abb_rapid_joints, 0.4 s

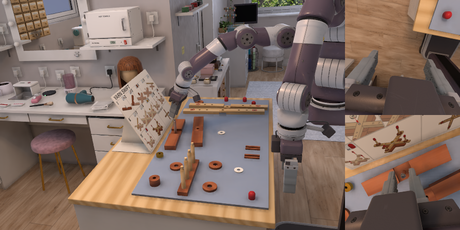R joints -18 71 3 49 -17 40 40, 673 -27 124, 36 -7 -93, -18 -98 1, 26. L joints 67 18 26 104 0 32 -67, 203 518 194, 0 0 -100, 0 -100 0, 94. Torso joints 783. Base. Camera 269 1273 703, 28 -88 -40, -96 -27 -8
T_ROB_R: MoveAbsJ [-18.3,71.2,2.5,48.8,-16.5,39.6,39.9], vmax, fine, tool0;
T_ROB_R: g_MoveTo 26.1;
T_ROB_L: MoveAbsJ [66.6,17.6,26.0,104.0,0.0,32.4,-66.6], vmax, fine, tool0;
T_ROB_L: g_MoveTo 94.0;
Set_torso [783.2];
Set_base [0.0,0.0,0.0];

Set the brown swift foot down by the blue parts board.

T_ROB_R: MoveAbsJ [-18.6,72.8,3.4,48.3,-17.6,37.0,41.5], vmax, fine, tool0;
T_ROB_L: MoveAbsJ [66.5,17.6,26.0,104.0,0.0,32.4,-66.5], vmax, fine, tool0;
Set_base [0.1,0.1,0.0];
